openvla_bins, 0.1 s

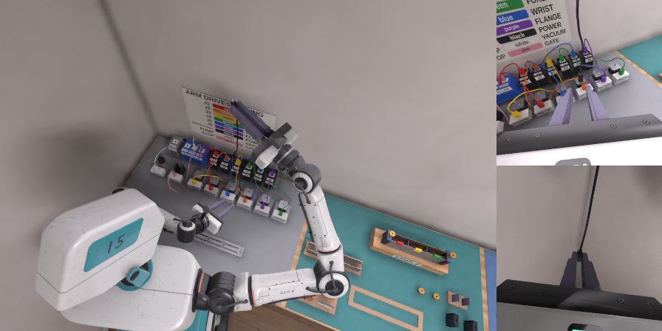R -29 -152 739, -69 -71 15, -71 60 -38, 11. L -89 166 1179, 49 -25 83, 79 54 -30, 32. Base. Camera 1274, 3 -51 -86

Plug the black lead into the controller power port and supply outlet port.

128 128 128 128 128 128 0 134 124 131 129 125 124 64 128 128 128
